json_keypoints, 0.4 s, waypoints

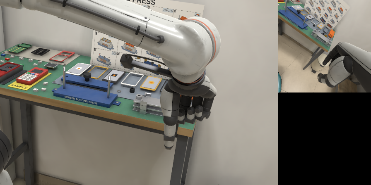R 298 -357 96, -2 0 -100, 100 4 -2, 22, tips 21 34 176, 22 94 178, 9 62 105, -14 57 94, -30 55 85. Base. Camera -388 -464 523, 87 25 -43, 32 -94 9
{"arm": {"points": [300.1, -357.0, 215.5, 277.1, -357.5, 95.9, 319.2, -355.8, 95.2], "thumb": [21.3, 34.4, 176.2], "index": [22.1, 94.0, 178.4], "middle": [8.8, 61.8, 105.2], "ring": [-13.8, 57.3, 93.9], "little": [-30.4, 55.3, 84.7]}, "base": [0.0, 0.0, 0.000]}

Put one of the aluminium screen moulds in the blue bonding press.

{"arm": {"points": [439.6, -309.3, 216.6, 421.1, -310.4, 96.5, 458.4, -308.2, 96.6], "thumb": [21.7, 39.3, 176.3], "index": [21.1, 94.0, 178.4], "middle": [8.8, 61.7, 106.0], "ring": [-13.8, 57.3, 94.5], "little": [-30.0, 55.0, 84.5]}, "base": [-0.1, 0.2, 0.000]}
